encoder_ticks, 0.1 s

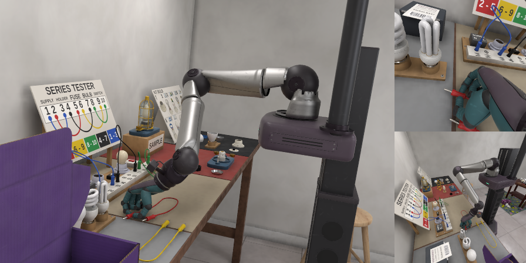R joints 8 97 52 104 27 -70 -27, 473 276 -4, 12 34 -93, 94 -34 0, 1, tips 18 35 105, 18 57 107, 7 44 68, -10 40 61, -21 40 55. Torso joints 809. Base. Camera 13 1291 506, 26 -94 -21, -95 -29 9
2135,3147,2635,3228,2358,1251,1740,1,18,35,105,18,57,107,7,44,68,-10,40,61,-21,40,55,809,0,0,2048

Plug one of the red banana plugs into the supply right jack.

2135,3147,2636,3228,2358,1252,1739,0,19,42,103,20,50,104,7,44,65,-10,40,59,-21,40,53,809,0,0,2048
